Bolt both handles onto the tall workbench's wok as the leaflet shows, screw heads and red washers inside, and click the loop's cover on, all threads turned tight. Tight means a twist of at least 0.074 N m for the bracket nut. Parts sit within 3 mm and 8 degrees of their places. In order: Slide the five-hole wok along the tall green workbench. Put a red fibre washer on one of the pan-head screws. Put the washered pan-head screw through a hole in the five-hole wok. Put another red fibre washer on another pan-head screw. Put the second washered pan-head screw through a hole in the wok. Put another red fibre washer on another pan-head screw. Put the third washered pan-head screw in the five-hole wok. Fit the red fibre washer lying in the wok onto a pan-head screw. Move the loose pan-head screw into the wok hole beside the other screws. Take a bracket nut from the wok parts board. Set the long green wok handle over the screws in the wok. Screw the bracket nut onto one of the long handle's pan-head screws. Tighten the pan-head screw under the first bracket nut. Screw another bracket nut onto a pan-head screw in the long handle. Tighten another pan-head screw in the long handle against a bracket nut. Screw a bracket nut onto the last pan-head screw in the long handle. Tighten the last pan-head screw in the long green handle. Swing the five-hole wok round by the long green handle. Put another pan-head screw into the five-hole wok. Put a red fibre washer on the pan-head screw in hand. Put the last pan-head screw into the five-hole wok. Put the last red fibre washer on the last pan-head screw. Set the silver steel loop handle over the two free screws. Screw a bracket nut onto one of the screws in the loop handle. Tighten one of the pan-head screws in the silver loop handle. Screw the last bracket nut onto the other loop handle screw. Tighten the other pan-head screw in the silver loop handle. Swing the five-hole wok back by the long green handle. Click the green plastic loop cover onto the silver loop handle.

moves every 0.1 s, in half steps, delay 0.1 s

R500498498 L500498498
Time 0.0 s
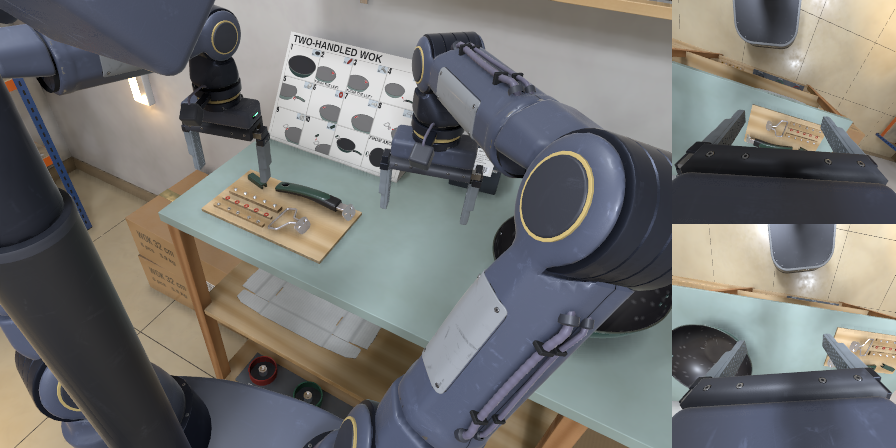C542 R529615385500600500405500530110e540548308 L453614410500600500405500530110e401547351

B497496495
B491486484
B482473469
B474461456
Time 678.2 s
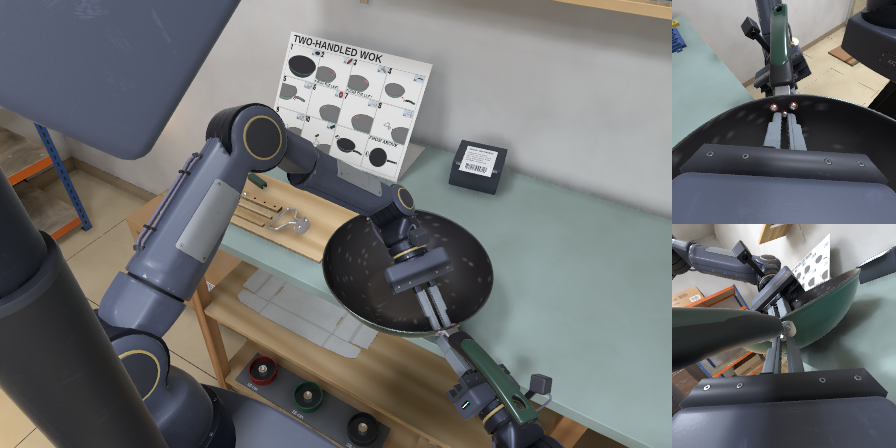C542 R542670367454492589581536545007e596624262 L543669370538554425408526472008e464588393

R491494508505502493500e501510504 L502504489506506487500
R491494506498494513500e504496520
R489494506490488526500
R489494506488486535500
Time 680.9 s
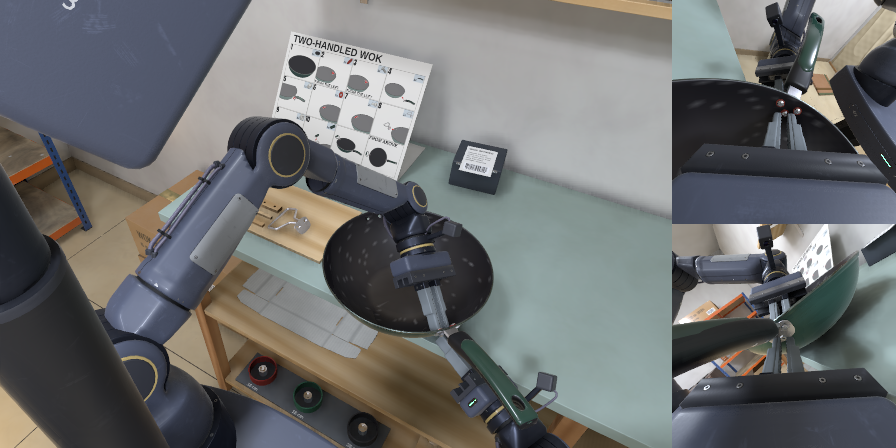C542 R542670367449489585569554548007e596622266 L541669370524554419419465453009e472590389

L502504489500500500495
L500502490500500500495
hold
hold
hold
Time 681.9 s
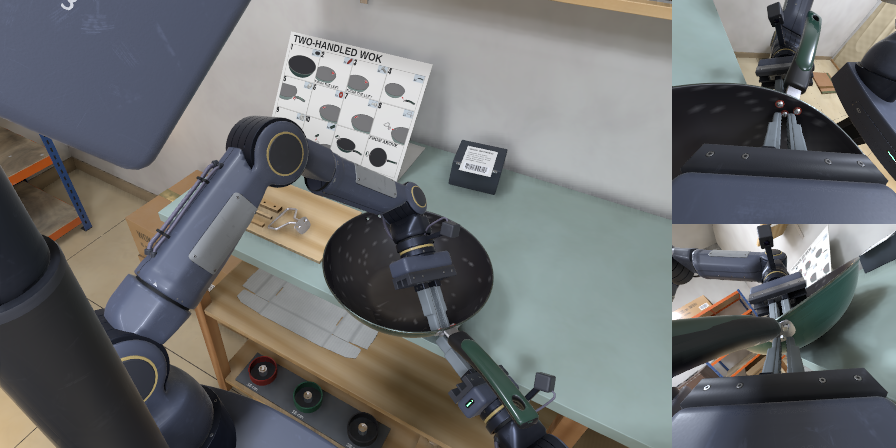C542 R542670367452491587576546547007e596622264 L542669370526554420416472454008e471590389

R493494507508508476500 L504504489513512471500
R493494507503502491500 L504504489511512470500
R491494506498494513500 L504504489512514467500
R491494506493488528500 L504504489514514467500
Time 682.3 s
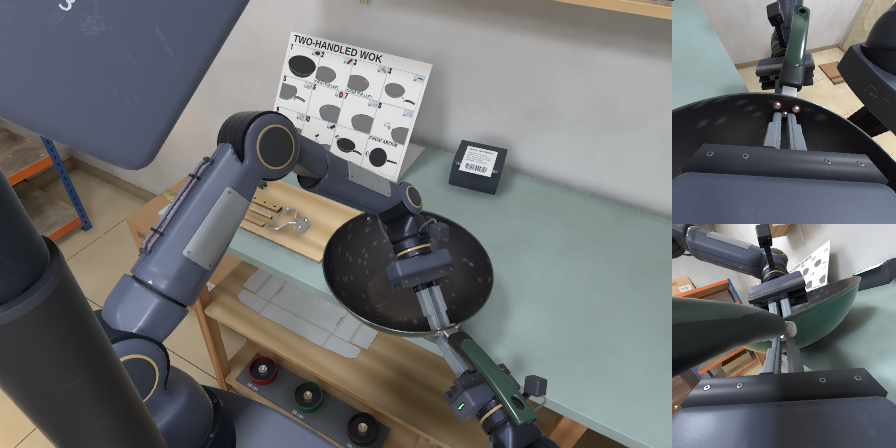C542 R542670367456493590585530544007e595625260 L542669370530555422409494460008e468588390

R491492506488484535500 L504504489514514467500
R489492506488484535500 L504502491514514465500
R491494506492490522500 L502502489514514465500
L502502489514514465500
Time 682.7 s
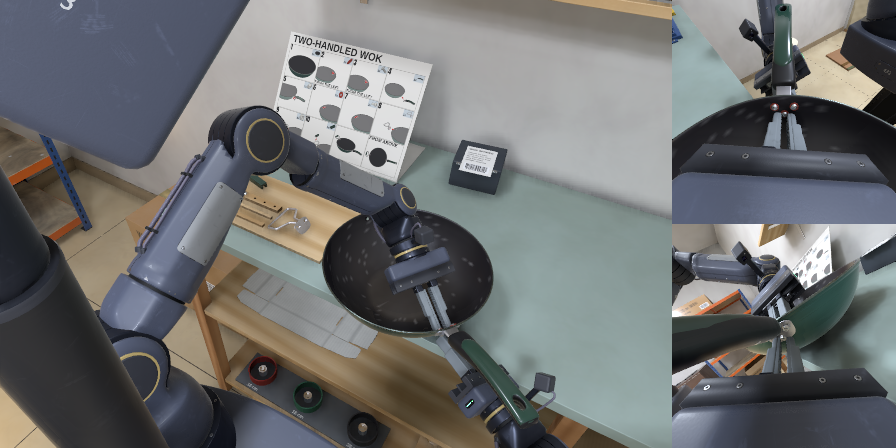C542 R542670367450490586572550548007e596622266 L543669370536555424407518469008e464588393

R491494508 L502502489508510478500
hold
L500504488502502498500
hold
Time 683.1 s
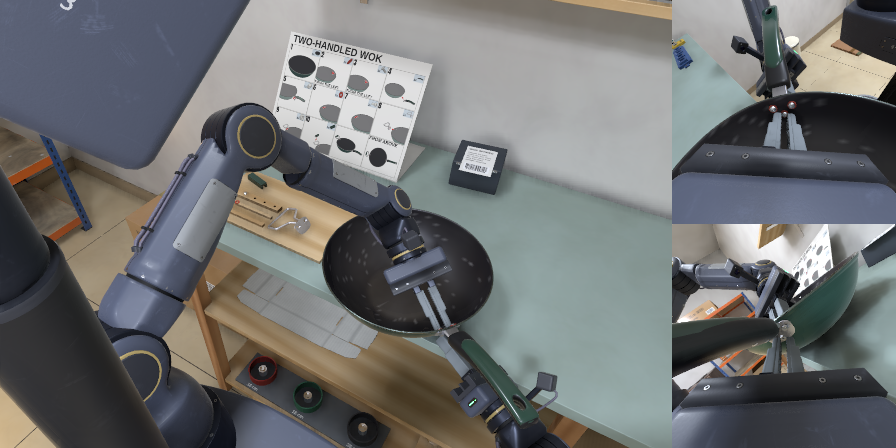C542 R542670367449489585570553548007e596622266 L543669370539554425409534477008e462588394

hold
R492496503 L500504488500502500510
R494496499 L500504490497498505506
L495502495486486537500
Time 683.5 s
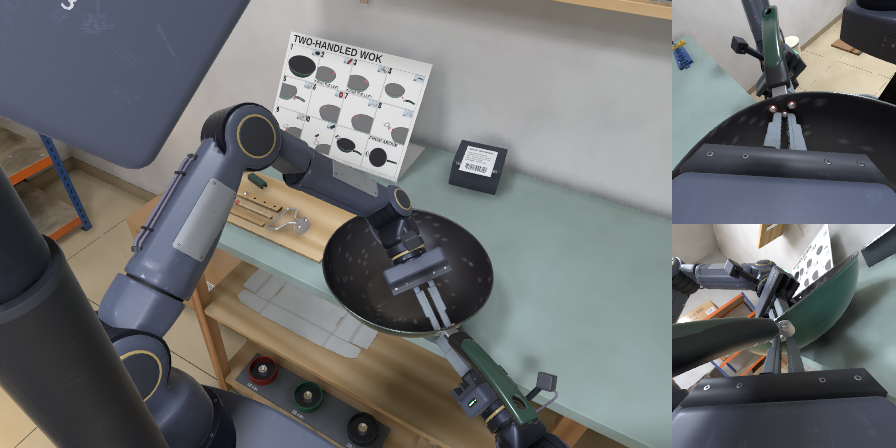C542 R542670367449489585570553548007e596621266 L543669370539554425409535477008e461588394

L492500499472472572500
L492496499465464590492
R498498500 L490496500465464588500
L494496499478476557500
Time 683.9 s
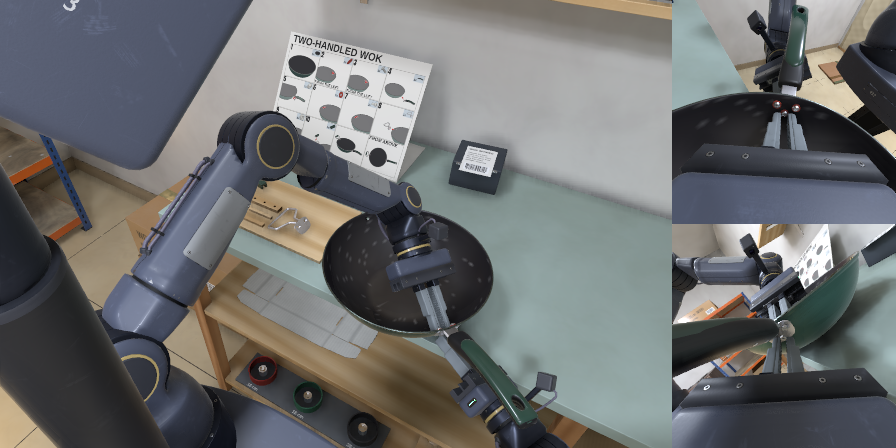C542 R542670367449489585570553548007e596621266 L542669370528555421411483457009e468588390

hold
L498498500499498504500
L498500500500500500500
hold
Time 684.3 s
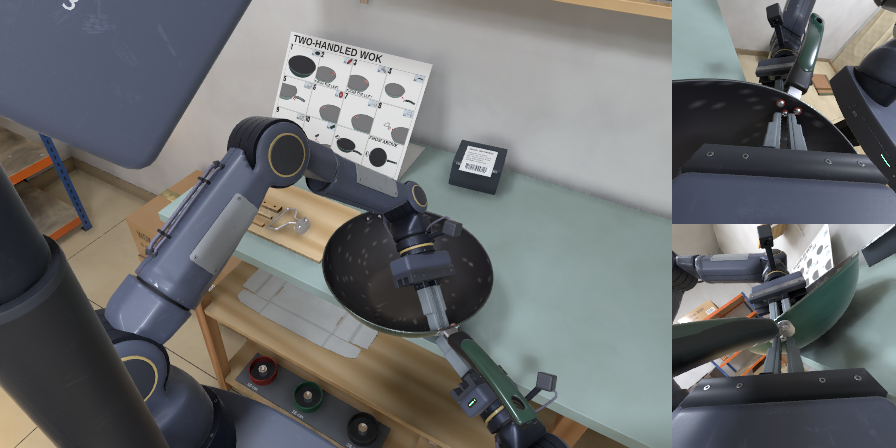C542 R542670367449489585569553548007e596621266 L541669370524554419419464453009e472590389

hold
L497500496
L497500494
R494496503 L501502492
R493494507 L502502489
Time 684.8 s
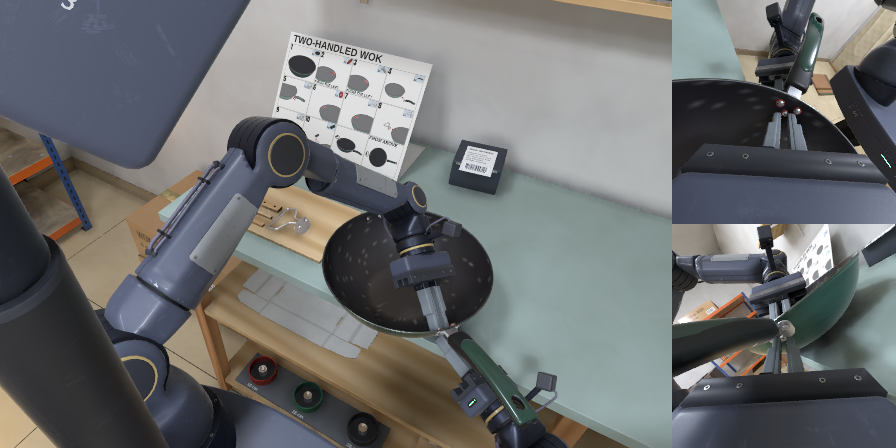C542 R542670367449489585569553548007e596621266 L541669370524554419419465453009e472590389

L502502489
L502502489500500500495
L502502489500500500495
L502502489500500500495
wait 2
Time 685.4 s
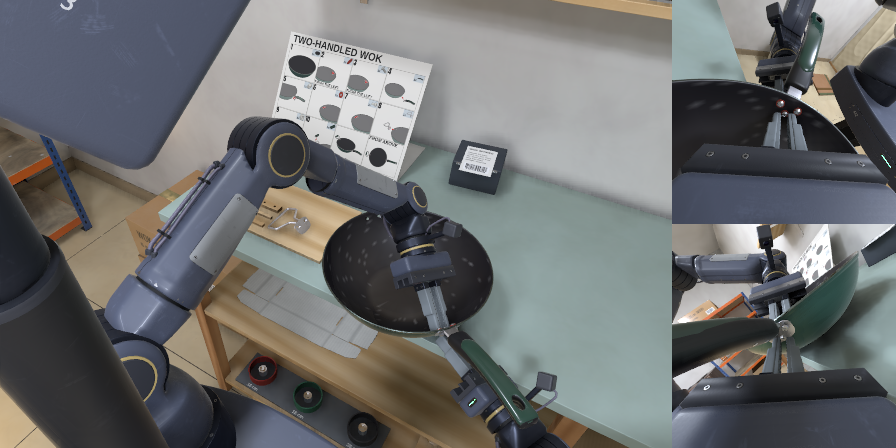C542 R542670367449489585570553548007e596621266 L542669370524554419419465453009e472590388

hold
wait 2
R493494507506506487500 L502504489508510476500
R493494507511510472500 L504504491516518454500
R493496507514512465500 L504504491523522445500
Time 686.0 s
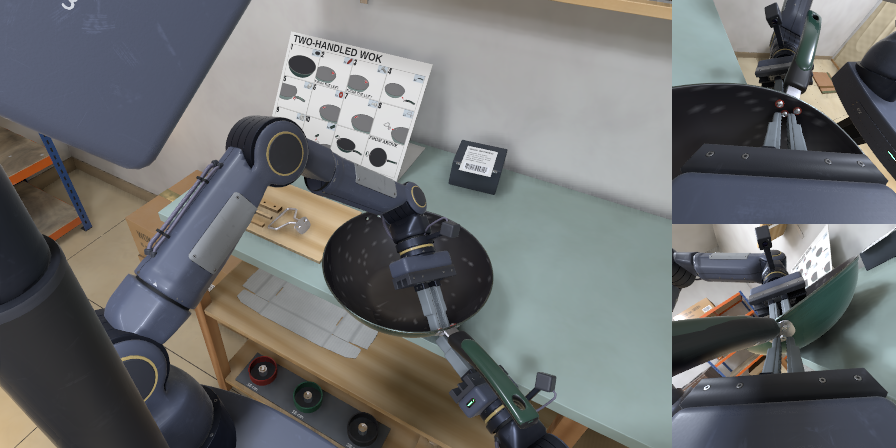C542 R542670367451490587574548547007e596622266 L542669370526554420414475455008e471590389

R493496507514512465500 L504502491523522445500
R493494507510508476500e497524482 L504502491524524443500
Re499514494 L504502491521522447500
L504502489514514465500
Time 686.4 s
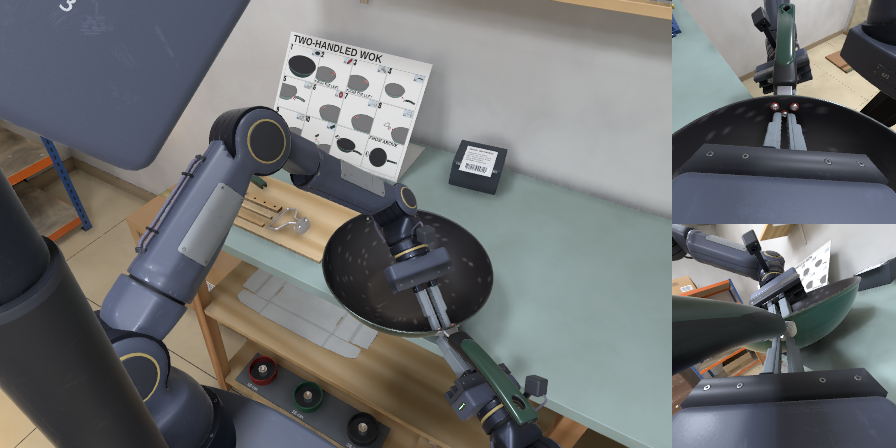C542 R542670367456493589585529544007e596625261 L542669370535555424407516468008e465588392

hold
hold
hold
R491494506497494515500 L502504489501502496500
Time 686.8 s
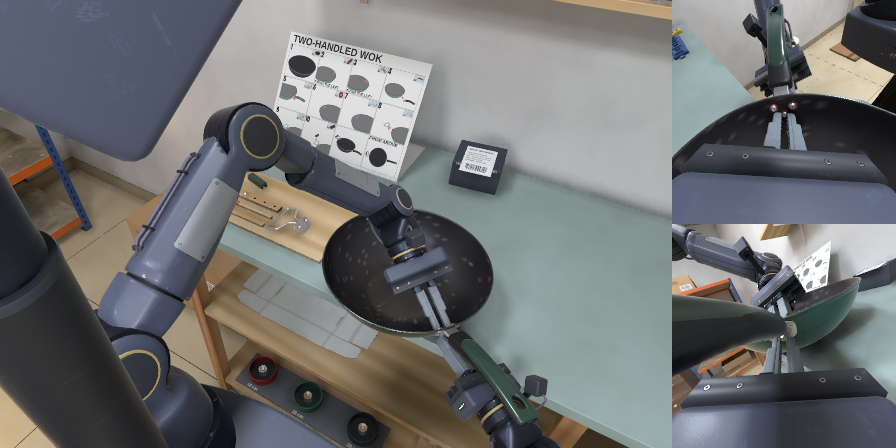C542 R542670367456493589585529544007e595625260 L543669370538554425408527473008e463588394

R489494506491488528500 L502504489503504493500
R489492506486484537500 L502504489504506489500
R489492506488486535500 L502504489506506489500
R491492506492490524500 L502504489504504491500
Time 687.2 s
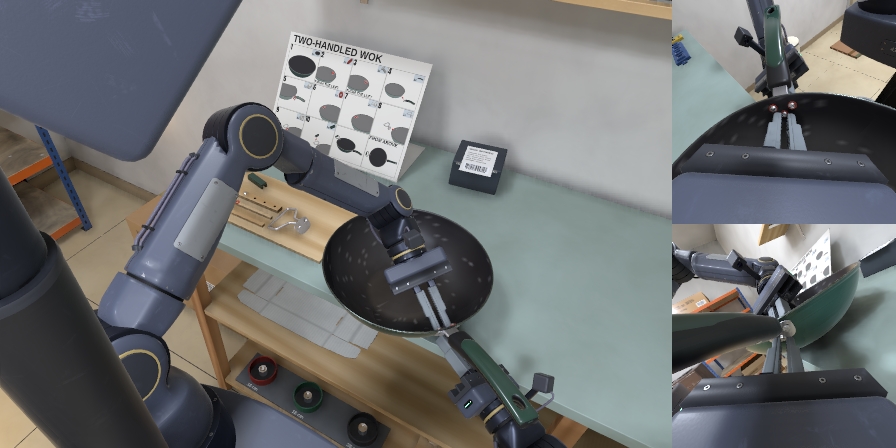C542 R542670367451490587574548547007e596623264 L543669370539554425409532476008e462588394

hold
hold
hold
R492496503 L500504488500500500510
R494496499 L500504490497498507506
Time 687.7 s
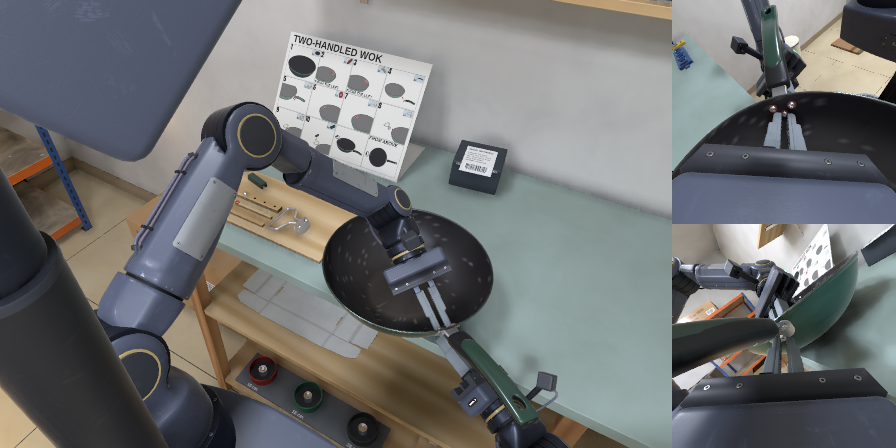C542 R542670367449489585569554548007e596622266 L543669370540554426409535477008e462588394

R496496499 L495502495484486537500
L492500499472472570500
L490498500465464590495
L490496500467464587500
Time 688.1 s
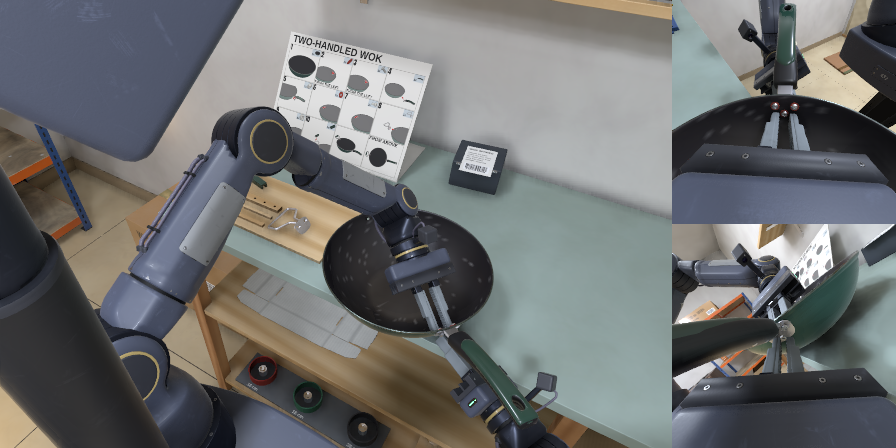C542 R542670367449489585569554548007e596622266 L542669370532555423407501463010e466588392

L494496499478476557500
L496498499490490524500
hold
hold
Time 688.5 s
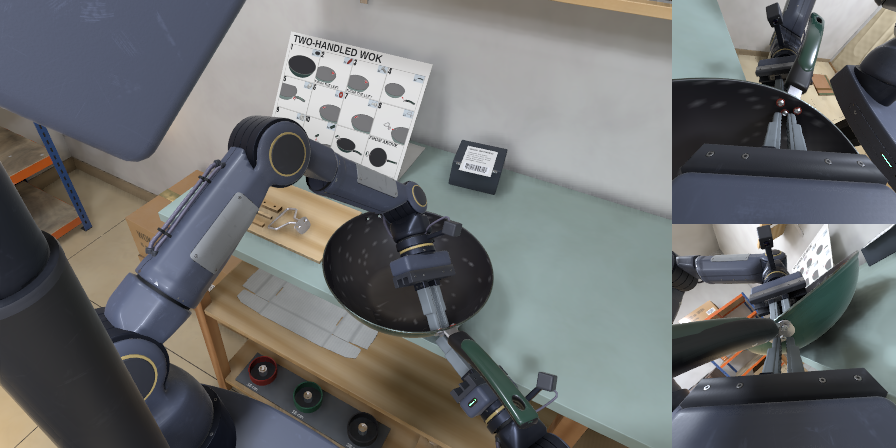C542 R542670367449489585569554548007e596622266 L541669370524553419419464453008e472590389

L498498498
L499500496
R494496503 L501500492
R493494507 L502502487
hold
L500504490500500498495
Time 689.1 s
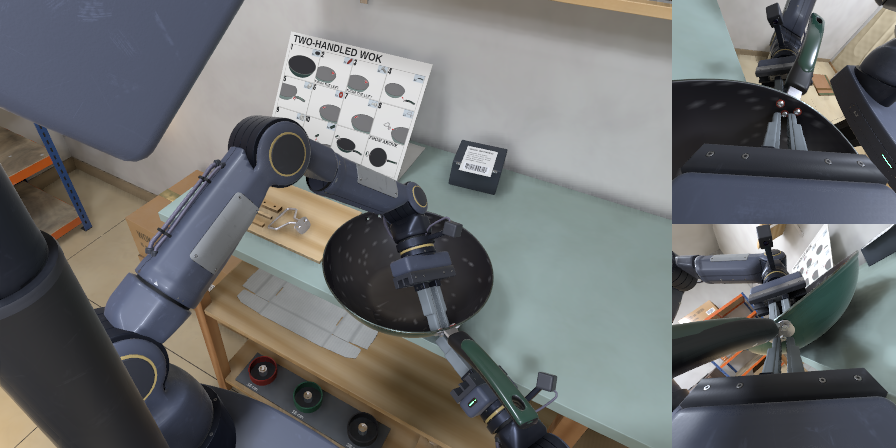C542 R542670367449489585569554548007e596622266 L542669370524554419419465453009e472589389

L500504490500500500495
hold
hold
hold
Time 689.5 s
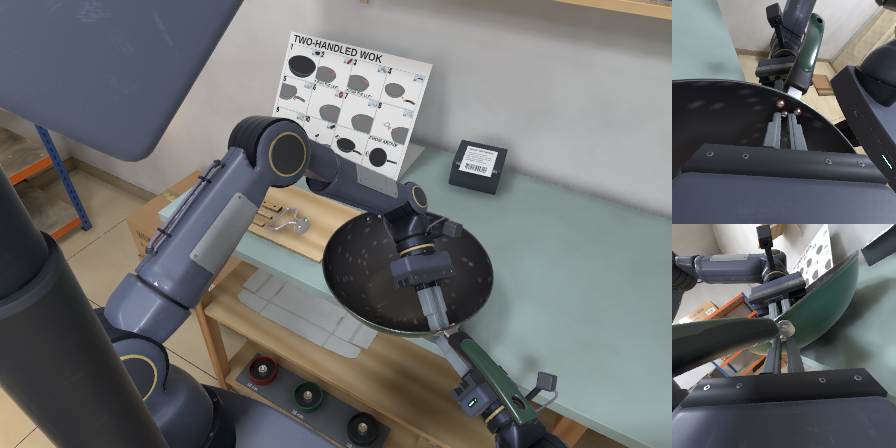C542 R542670367449489585569554548007e596622266 L542669370524554419419465453009e472589389

hold
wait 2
R493494507507506484500 L502504489504506489500
R494496509513512469500 L502504489508510478500
R494496509515516461500 L502504489511510474500
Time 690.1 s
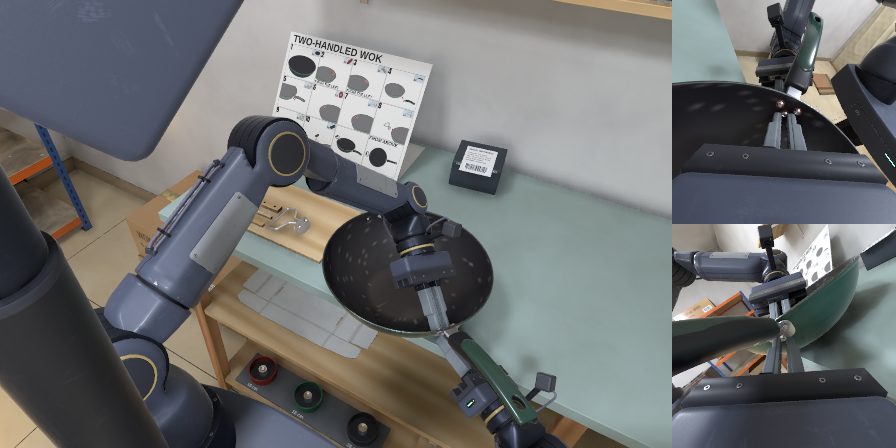C542 R542670367451490587574548547007e596622265 L542669370525554419417469454008e472589389

R494496509515514461500 L502504489510510476500
R493494507511510472500 L502504489507508482500
R493494507504502489500
R491494506495494515500 L502504489503502495500
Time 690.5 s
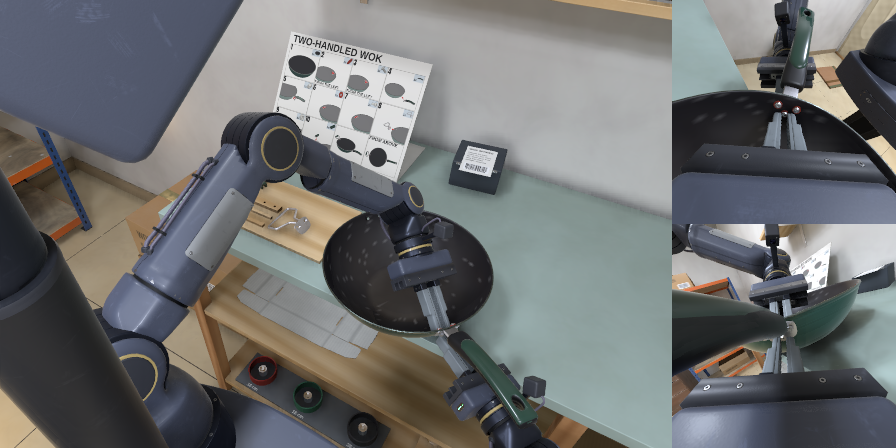C542 R542670367457493590586526543007e595626260 L542669370528555421411483457008e470588390

R491494506490486532500 L502504489501502496500
R489492506485482541500 L500504490501502496500
R489492506485482541500 L500504490501502496500
R491492506491488528500 L500504490503502495500
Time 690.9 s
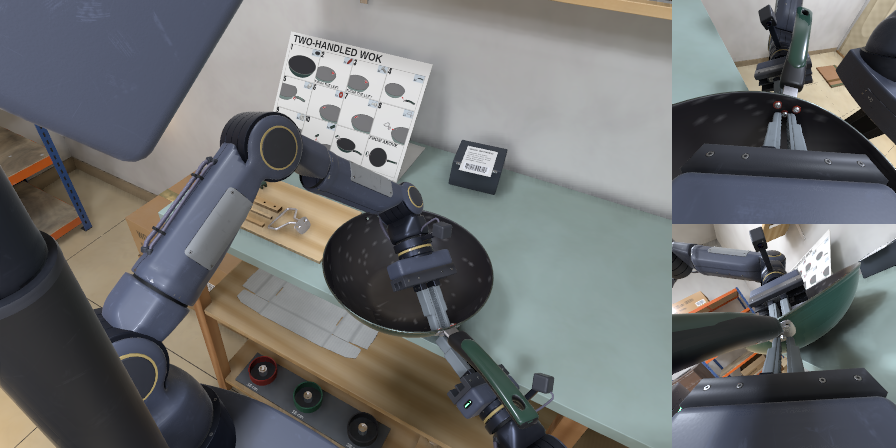C542 R542670367451491587574547547007e596622264 L542669370529555421411486458008e469588390

R491494508497496509500 L500504490503502495500
R493494507505506485500 L500504490506506487500
R493496507513512469500 L502504489509510480500
R493496507517516458500 L502504489510510476500
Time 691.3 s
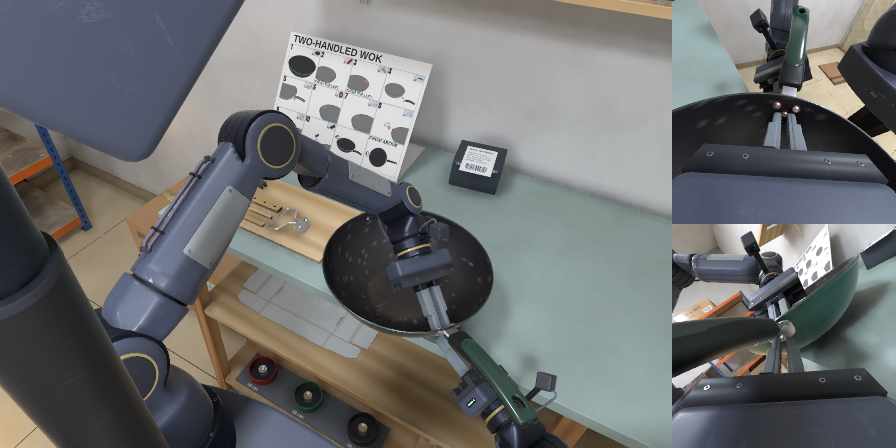C542 R542670367451490587574548547007e596621266 L542669370530555422409493460008e468588390

R493496507515514459500 L502504489510510476500
R493494507511510474500 L502504489507508482500
R493494507505502493500 L502504489504504491500
R491494506497492515500 L502504489501502496500
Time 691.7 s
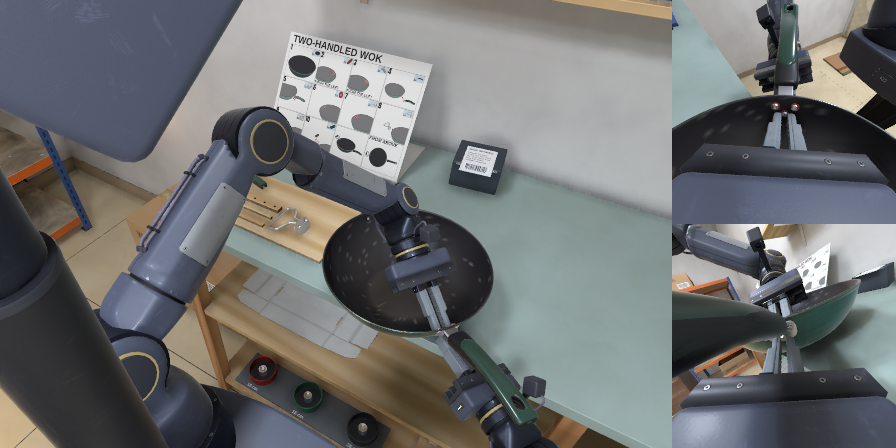C542 R542670367457493590586527543007e595625260 L542669370533555423407507465008e466588392

R491494506489486530500 L502504489501502496500
R489494506485484541500 L502504489501502496500
R489492506485484541500 L500504490501502496500
R491494506491488528500 L500504490501500496500
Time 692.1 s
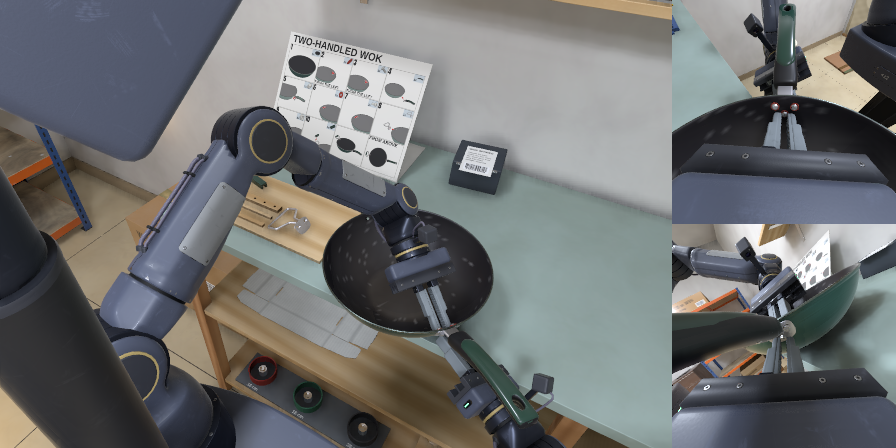C542 R542670367451490587574547547007e596623264 L542669370534555424406510466008e466588392

R491494506497494509500 L500502490503502495500
R493496507505504485500 L502502489506506489500
R493496507510512468500e498514476 L502502489509508480500
R493496507515516459500 L502502489510510474500
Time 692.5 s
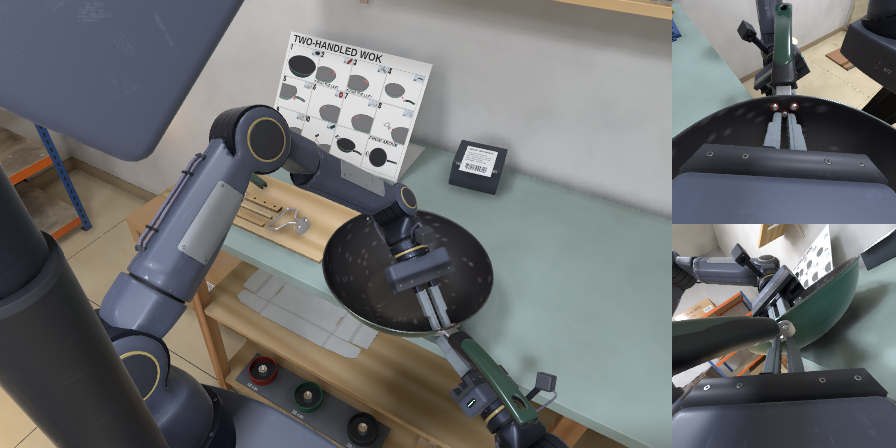C542 R542670367451490586574548548007e596621266 L543669370535555424406516469008e465588392

R493496507517514458500 L502502489510510476500
R493494507511510474500 L502504489507508482500
R493494505504502491500
R491494506497494515500 L502504487501502494500
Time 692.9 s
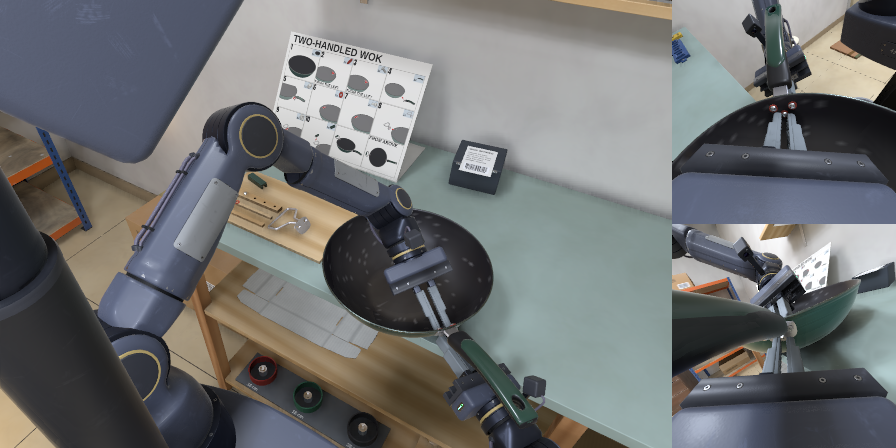C542 R542670367457493590586527543007e595626260 L543669370539554425408531475008e462588394

R491494506490486532500 L502504489501502496500
R489492506485482541500 L502504489501502496500
R489492506485484539500 L502504489502502498500
R491494506490488526500 L500504488503502495500
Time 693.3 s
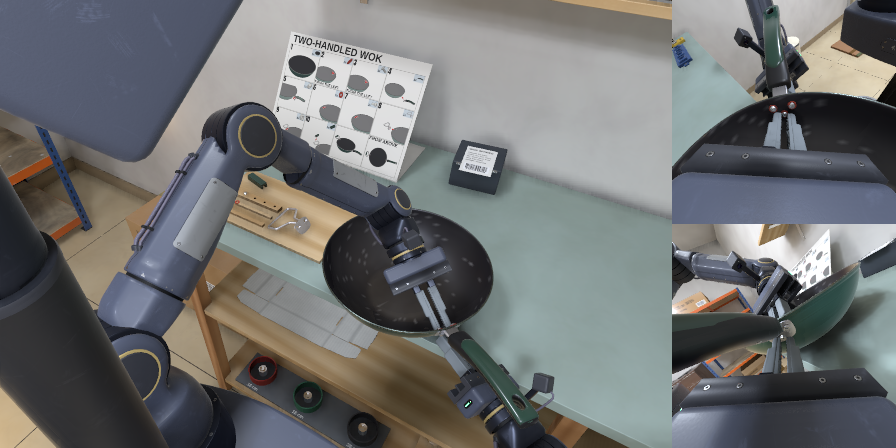C542 R542670367451490587574547547007e596623264 L543669370539553425409533476008e462588394

R491494506496494513500
hold
hold
R494496501 L499502492
R496498499500500500503 L497500496500502500510
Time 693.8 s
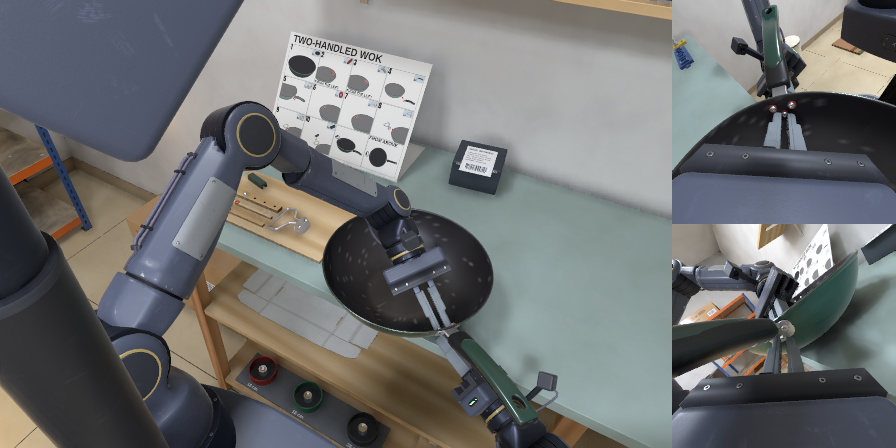C542 R542670367449489585568555548007e596621267 L543669370540554426409535476008e461588394

R495498497 L498500498500502500506
hold
hold
hold
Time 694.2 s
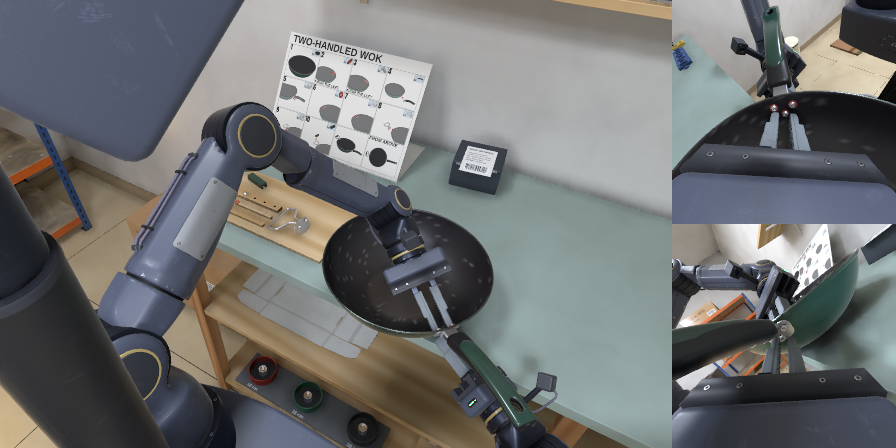C542 R541670367449489585568555548010e596621266 L543669370539554425409535477018e462588394

hold
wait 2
R499498496 L496496503
R501498494502500500500 L495496505
R501500494503500495500 L492494512499498504500
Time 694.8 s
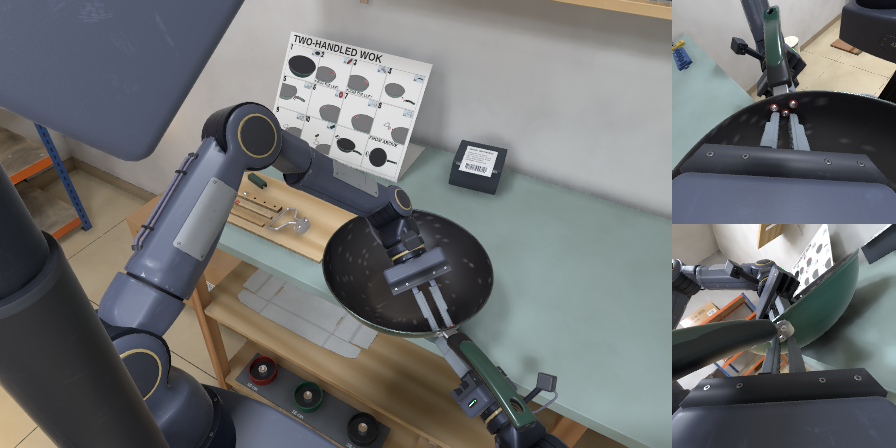C542 R542670366449489585568555548010e596621266 L543669371539554425409535477014e462588394

R501500494505502493500 L490490514496494511500
R499502496504504489500 L489476518493492518500
R499502496506506487500 L487458521490490522500
R502502498505506485500 L487432521491492518500
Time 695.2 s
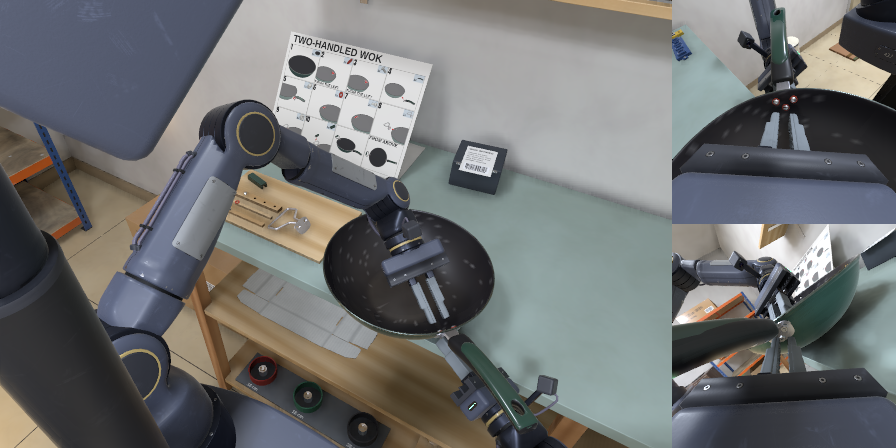C542 R542670366450489586572550548010e596622265 L541666374538554425407526472014e461587394

R502502498505506485500 L491414516496496511500
R502502498505506483500 L492402514
R501500496505504485500 L492402514
R504500487504504489500 L492418510
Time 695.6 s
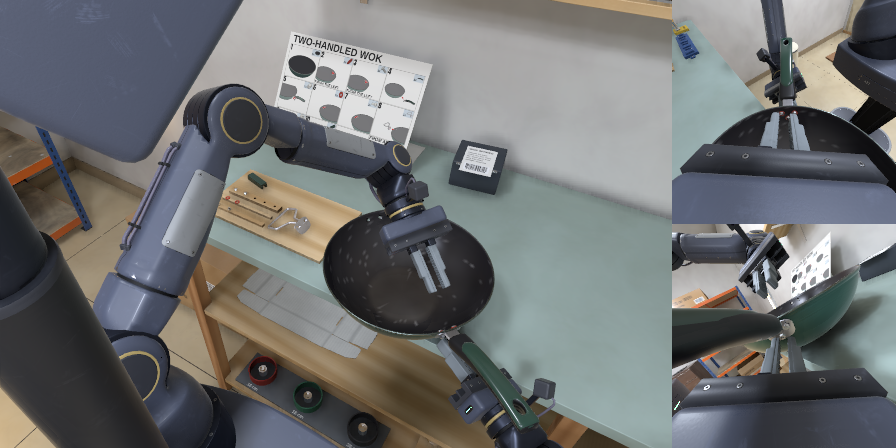C542 R543670366453491588579539547010e596623263 L540648378536555425407518469014e458579390

R506502479503502493500 L495442505
R510504468501502496500 L496470503
R516502463501502496500
R523498471504504489500
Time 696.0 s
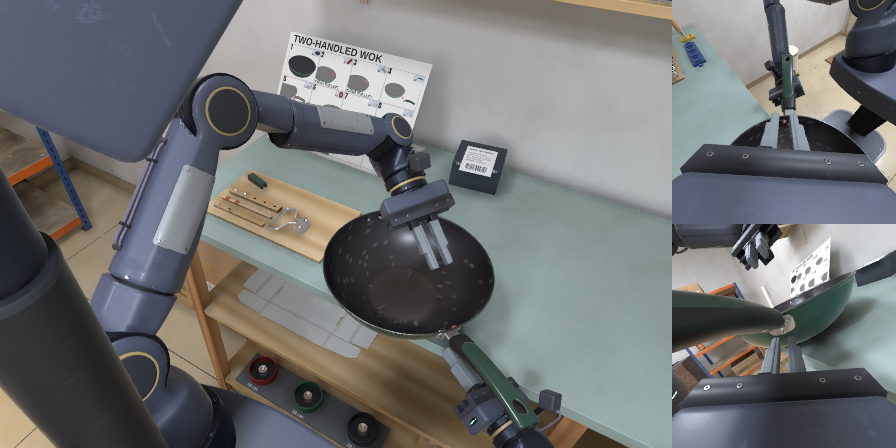C542 R545671361454491588582535546010e595621259 L539638379536555425407518469014e455574387

R530492486508508478500
R541486503514512467500
R549482512515516461500
R554478519514514465500e495490483
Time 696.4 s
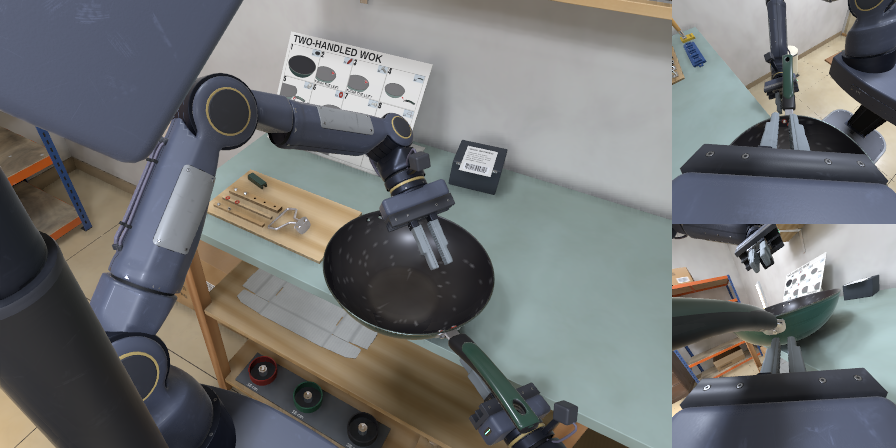C542 R552669359458492591589517543010e593618254 L539638379536555424407518469014e455574388

R555476521510510474500e497488492
R555472523505506485500
R553468521501502494506
R544454517
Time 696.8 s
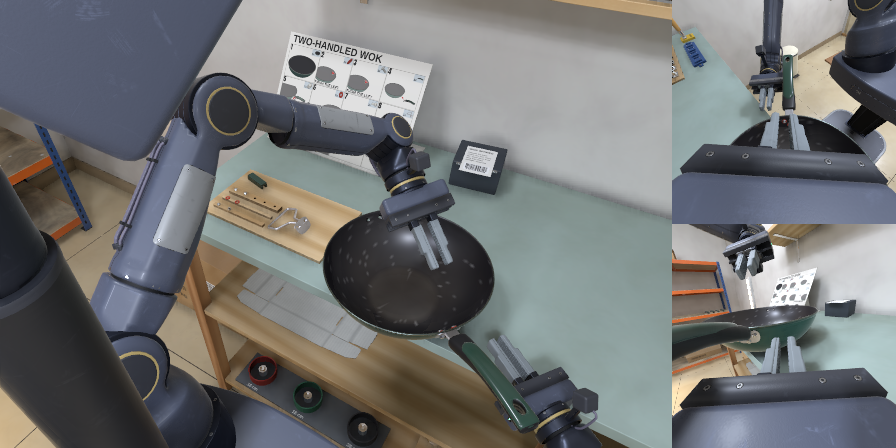C542 R564665363463494593593500537010e593615252 L539638379536555424407518469014e455574388

R531440513
R520428509
R513426506502502500500
R509438503
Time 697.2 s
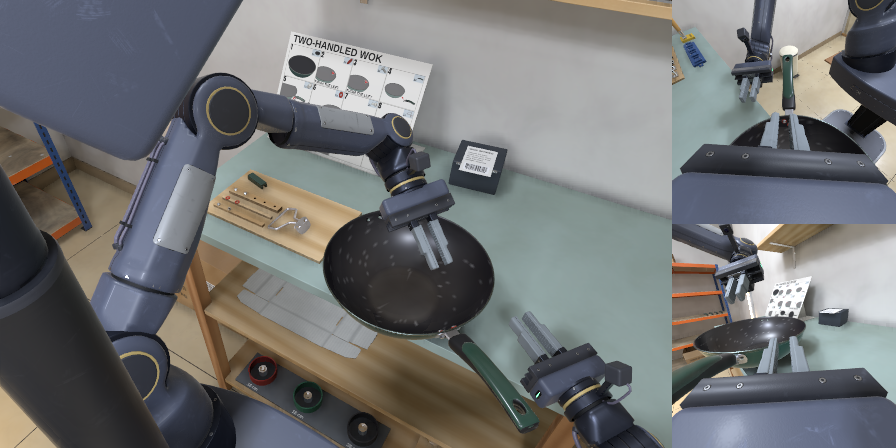C542 R571652366463494593593500537016e591604254 L539638379536555424407518469014e455574388

R507452503
R502474502 L498498498
hold
hold
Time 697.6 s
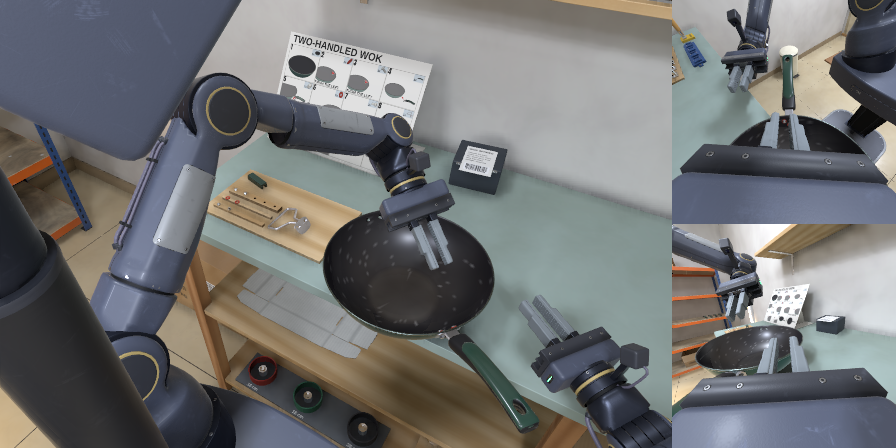C542 R572645366463494593593500537016e588596254 L539638379536555424407518469014e455574388

hold
R498498498
hold
hold
R498498498
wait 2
R498498498 B501498500
B503490500
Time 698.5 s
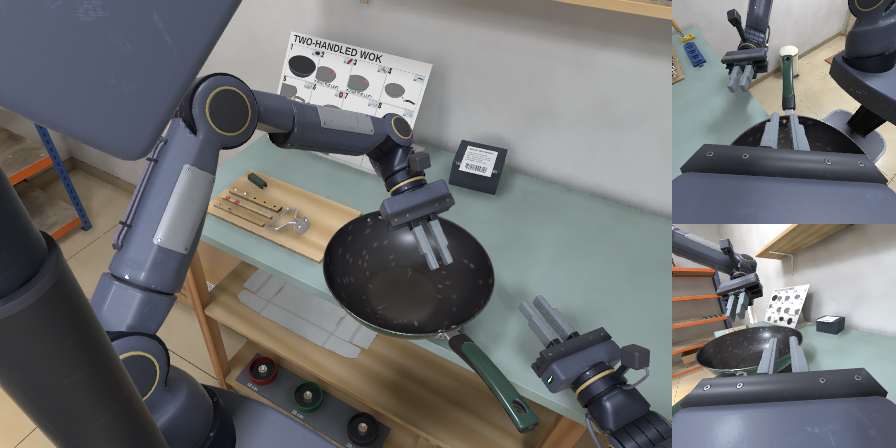C542 R572644366463493593593500537016e588596253 L539638379536555424407518469014e455574388

B505479500
B508468500
B511459500
R502500498 B513450501
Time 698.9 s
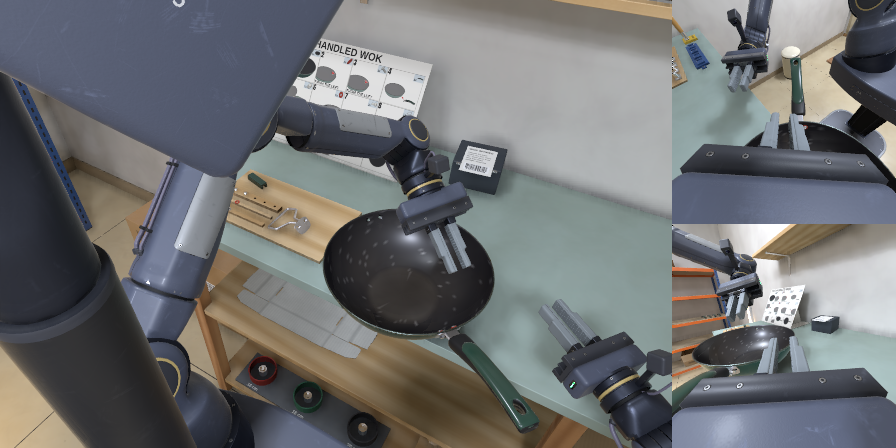C542 R581644363463493593593499537016e595596251 L548638376536555424407518469014e463574385

B515442501
B517437501
B518432500
B518432501
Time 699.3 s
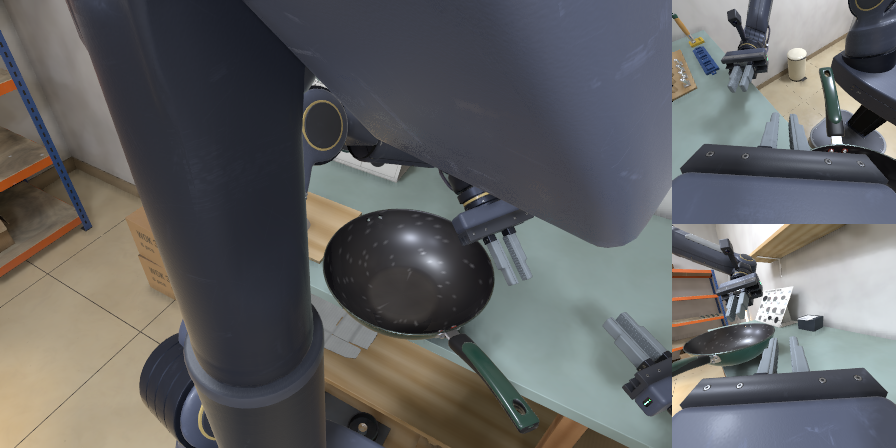C542 R605644357463493593593499537016e618596245 L572638369536555425407518469014e485574379

B518432501
B517433501
B516438500
B514445500
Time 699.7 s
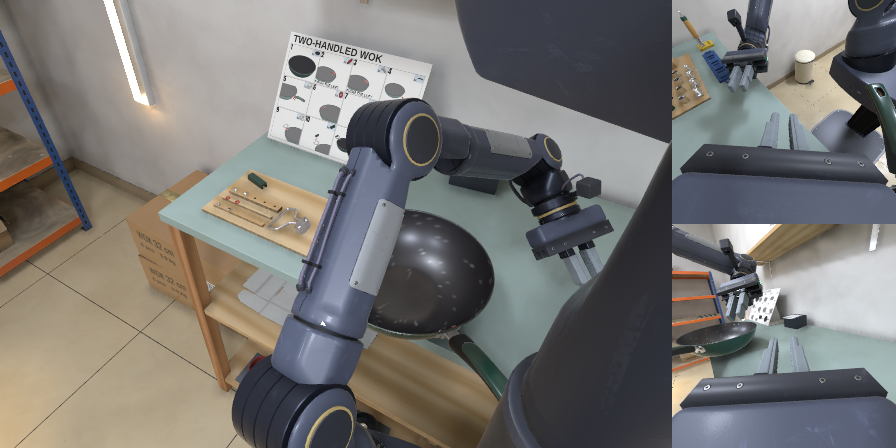C542 R633645349463493593593500537016e646596238 L600638362536555425407518469014e513574371

B513452500
B510460501
B508469500
B505482500
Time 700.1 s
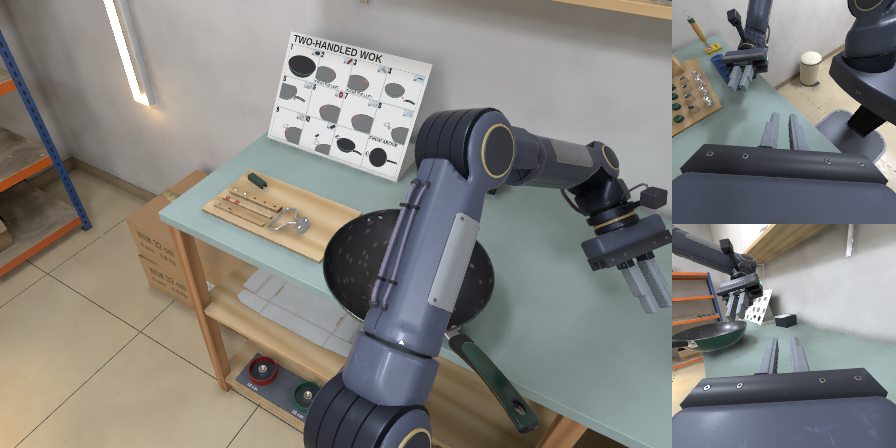C542 R651645344463493593593500537016e666596232 L618638357536555425407518468014e532574365

B503492500
hold
hold
hold
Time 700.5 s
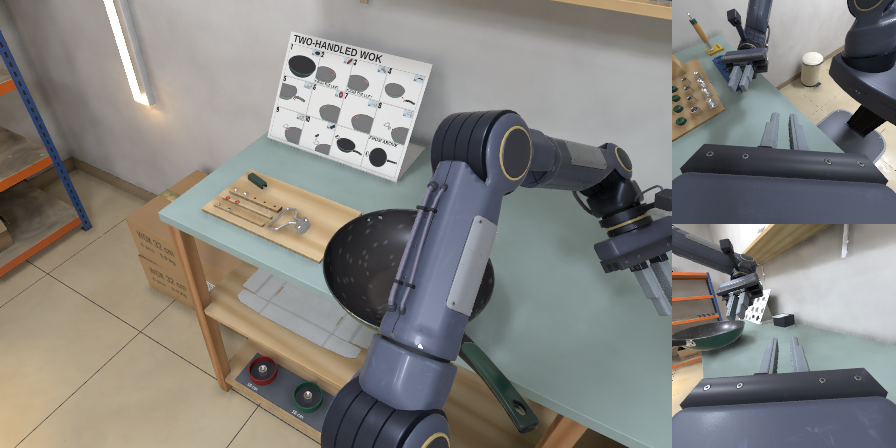C542 R654644344463493593593499537016e671596231 L621638356536555425407518468014e537574364

R498500498500500498540 L494500501502500500503
R480498502499500482540 L468504514508502499500
R460496503496500466540 L438508527516504497500
R443496502495500450540 L412512540522506496500
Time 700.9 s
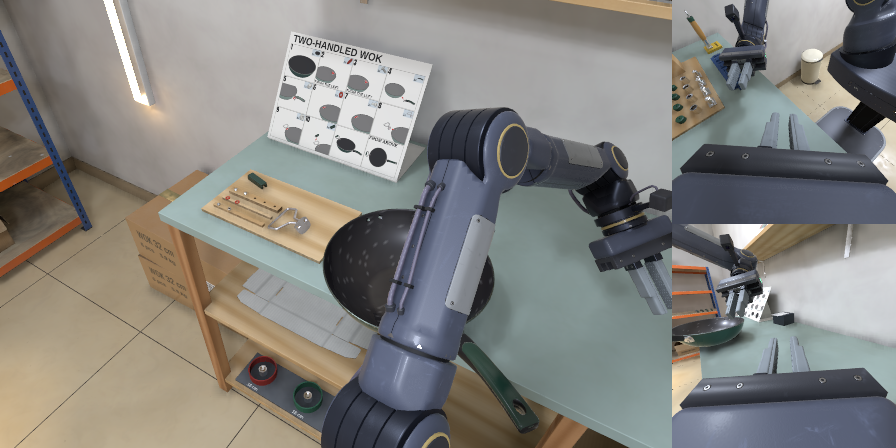C542 R652645344462497593592492537024e670595231 L617639358536557426407520470014e536573364

R438498503494498442529 L397516547526506495500
R432500504493494436500 L390518552530508495500
R432498504493490436500 L388518553530508497500
R433498502493488438500 L390518552528508497500
